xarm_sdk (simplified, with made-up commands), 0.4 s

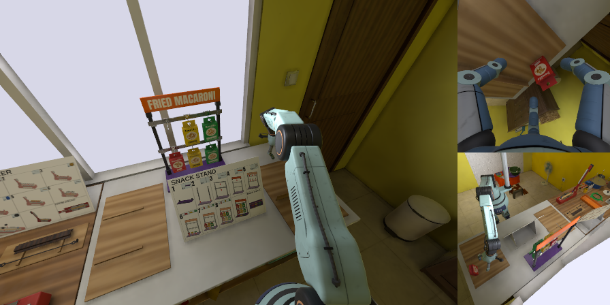R 615 -348 962, -6 -42 -91, 15 -90 41, 97, tips 0 -57 147, 49 28 146, -49 28 146. Base. Camera 47 181 1578, 70 -26 -66, -35 -94 0
arm.set_servo_cartesian([614.6, -348.0, 961.9, 155.9, 7.0, 6.4])
arm.set_gripper_position(582)
arm.move_thumb(0.0, -57.0, 146.6)
arm.move_index(48.9, 28.2, 146.4)
arm.move_middle(-49.0, 28.0, 146.5)
base.move(0.0, 0.0, 0.0)

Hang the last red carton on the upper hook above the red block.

arm.set_servo_cartesian([614.5, -348.3, 961.8, 155.9, 7.0, 6.4])
arm.set_gripper_position(586)
arm.move_thumb(0.0, -57.4, 146.7)
arm.move_index(49.4, 27.9, 146.3)
arm.move_middle(-49.2, 28.1, 146.5)
base.move(-5.2, -48.0, 0.3)
